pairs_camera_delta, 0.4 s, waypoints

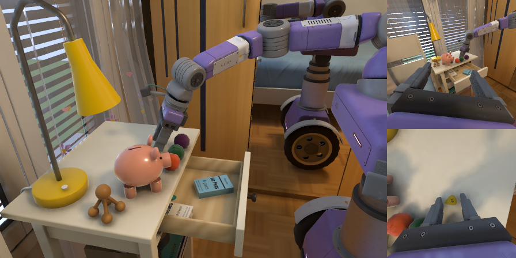R -104 38 816, -41 83 38, -17 -48 86, 42. L 248 65 365, -77 -22 60, 63 -5 78, 94. Camera 516, -2 -89 -46

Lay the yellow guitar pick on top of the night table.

R: position x=+2 y=-25 z=-17 rotation rx=-0.4 ry=+1.0 rz=+0.3 grip=+1 | L: position x=+0 y=+0 z=+0
